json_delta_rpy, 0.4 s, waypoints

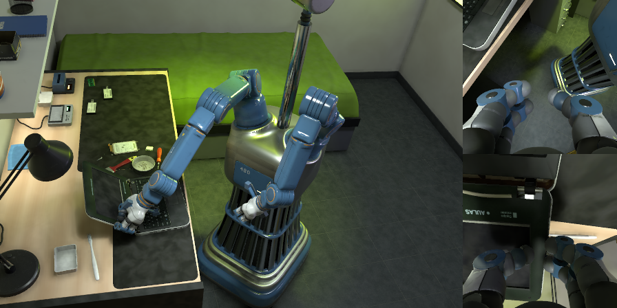R 705 -208 85, 47 -44 -76, 65 76 -4, 11, tips 0 -18 108, 15 15 111, -15 15 111. L 401 99 86, -8 -54 -84, -98 20 -3, 20, tips 0 22 116, 15 -20 117, -15 -20 117. Camera 1386 570 1324, -65 -37 -67, -56 82 9

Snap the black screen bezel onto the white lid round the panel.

{"right": {"position": {"x": 0.1, "y": -0.6, "z": -0.3}, "rotation": {"roll": 0.0, "pitch": 0.1, "yaw": 0.0}, "grip": 0.21, "thumb": {"thumb_x": 0.0, "thumb_y": -7.3, "thumb_z": -0.2}, "index": {"index_x": 0.0, "index_y": 8.3, "index_z": -0.1}, "middle": {"middle_x": 0.0, "middle_y": 8.3, "middle_z": -0.1}}, "left": {"position": {"x": 0.1, "y": -0.1, "z": -0.1}, "grip": 0.18, "thumb": {"thumb_x": 0.0, "thumb_y": 0.2, "thumb_z": 0.1}, "index": {"index_x": 0.0, "index_y": 0.2, "index_z": 0.4}, "middle": {"middle_x": 0.1, "middle_y": 0.2, "middle_z": 0.0}}}
